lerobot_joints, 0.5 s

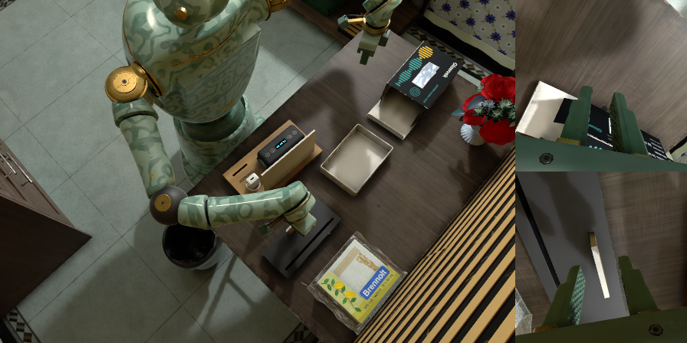R joints 98 26 -81 80 119 -115 -3, 608 -136 823, 1 0 -100, -100 -8 -1, 35. L joints 120 83 -92 130 140 -120 113, 402 360 903, 0 0 -100, -43 90 0, 20. Torso joints 178. Base. Camera 776 -329 1857, -31 20 -93, 67 74 -6
{"right_j1.pos": 97.8, "right_j2.pos": 25.6, "right_j3.pos": -80.7, "right_j4.pos": 80.2, "right_j5.pos": 119.2, "right_j6.pos": -114.9, "right_j7.pos": -2.6, "right_grip.pos": 32, "left_j1.pos": 120.2, "left_j2.pos": 83.5, "left_j3.pos": -92.4, "left_j4.pos": 129.6, "left_j5.pos": 139.6, "left_j6.pos": -120.3, "left_j7.pos": 113.2, "left_grip.pos": 18, "t1.pos": 178.4, "forward.pos": 0.0, "left.pos": 0.0, "turn_left.pos": 0.0}

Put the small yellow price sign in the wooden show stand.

{"right_j1.pos": 96.7, "right_j2.pos": 25.5, "right_j3.pos": -80.7, "right_j4.pos": 79.8, "right_j5.pos": 117.8, "right_j6.pos": -114.0, "right_j7.pos": -3.3, "right_grip.pos": 0, "left_j1.pos": 120.2, "left_j2.pos": 83.5, "left_j3.pos": -92.4, "left_j4.pos": 129.6, "left_j5.pos": 139.6, "left_j6.pos": -120.3, "left_j7.pos": 113.2, "left_grip.pos": 18, "t1.pos": 178.5, "forward.pos": 0.0, "left.pos": 0.0, "turn_left.pos": 0.0}
